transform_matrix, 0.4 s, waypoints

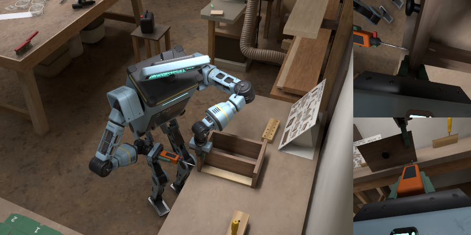R 239 -107 787, 88 47 0, 47 -88 -1, 42. L 402 -16 870, 0 0 -100, 86 51 0, 18. Base. Camera 1375 -778 2312, -62 40 -68, 58 81 -5
right matrix: 0.003 0.475 0.880 0.239 -0.008 -0.880 0.475 -0.107 1.000 -0.008 0.002 0.787; gripper: 0.042
left matrix: -0.508 0.861 0.004 0.402 0.861 0.508 -0.004 -0.016 -0.005 0.001 -1.000 0.870; gripper: 0.018
base: 0.000 0.000 0.000

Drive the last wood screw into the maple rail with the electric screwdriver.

right matrix: -0.013 0.476 0.879 0.241 -0.021 -0.879 0.476 -0.106 1.000 -0.013 0.021 0.789; gripper: 0.032
left matrix: -0.500 0.866 0.008 0.400 0.866 0.500 0.001 -0.019 -0.003 0.007 -1.000 0.871; gripper: 0.000
